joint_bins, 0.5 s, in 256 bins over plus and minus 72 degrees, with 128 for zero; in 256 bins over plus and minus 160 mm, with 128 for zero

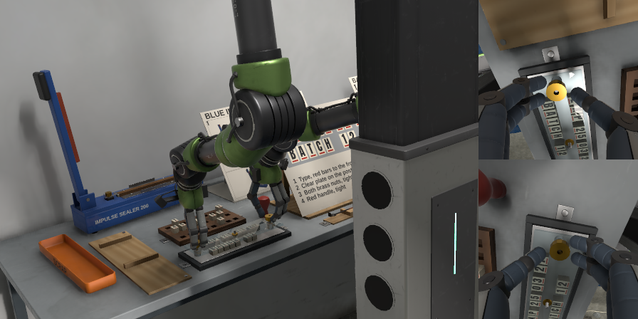R joints -32 -8 82 -18 -37 -153, 405 -40 50, 0 0 -100, -96 -28 0, 29, tips 0 -24 145, 12 22 147, -12 22 147. L joints -4 -15 88 15 -35 158, 406 182 50, 0 0 -100, 96 -29 0, 29, tips 0 24 146, 12 -22 146, -12 -22 146. Torso joints 841. Base. Camera -720 778 605, 80 -53 -28, -57 -82 -9

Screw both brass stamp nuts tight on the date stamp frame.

128 128 127 127 128 130 33 128 132 127 128 123 128 128 122 128 128 128 127 128 128 127 33 128 122 128 128 133 128 128 133 128 128 128 128 128
